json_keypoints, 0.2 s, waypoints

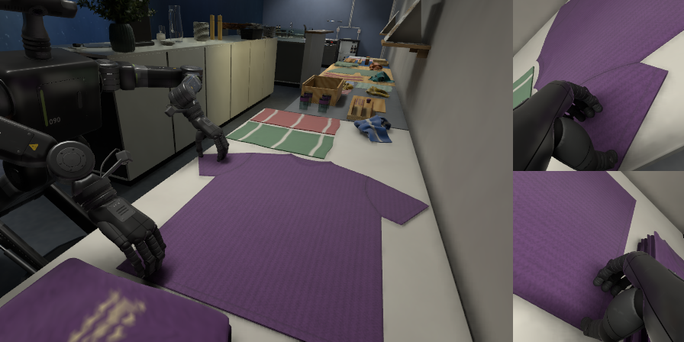R 609 -289 816, 2 0 -100, 100 -1 2, 46, tips 15 16 124, 21 78 126, 4 77 125, -12 78 122, -27 80 109. L 502 195 817, 2 0 -100, -100 1 -2, 57, tips 15 -11 125, 21 -83 125, 4 -83 125, -12 -84 122, -27 -86 110. Base. Camera 949 -618 1249, -28 84 -47, 94 34 5
{"right": {"points": [607.0, -289.1, 936.0, 576.2, -288.7, 815.4, 642.7, -289.1, 816.7], "thumb": [15.2, 16.1, 124.4], "index": [20.9, 77.7, 125.6], "middle": [4.1, 77.3, 125.3], "ring": [-12.4, 78.3, 121.7], "little": [-27.4, 80.5, 109.5]}, "left": {"points": [499.1, 195.5, 936.6, 463.5, 195.3, 815.7, 540.2, 194.7, 817.5], "thumb": [14.9, -11.4, 124.5], "index": [20.9, -83.0, 125.4], "middle": [4.1, -83.2, 125.4], "ring": [-12.4, -83.9, 121.6], "little": [-27.1, -86.1, 109.6]}, "base": [0.0, 0.0, 0.000]}

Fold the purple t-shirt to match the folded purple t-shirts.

{"right": {"points": [607.2, -289.4, 932.8, 575.6, -289.1, 812.2, 643.0, -289.5, 813.4], "thumb": [15.3, 15.7, 124.4], "index": [20.9, 77.1, 125.5], "middle": [4.1, 77.5, 125.4], "ring": [-12.4, 78.6, 121.7], "little": [-27.2, 81.0, 109.5]}, "left": {"points": [498.8, 195.8, 933.9, 462.8, 195.6, 813.0, 540.4, 195.0, 814.8], "thumb": [15.0, -9.8, 124.5], "index": [20.9, -83.3, 125.5], "middle": [4.1, -83.5, 125.3], "ring": [-12.4, -83.7, 121.6], "little": [-27.0, -86.0, 109.7]}, "base": [0.0, 0.1, 0.000]}
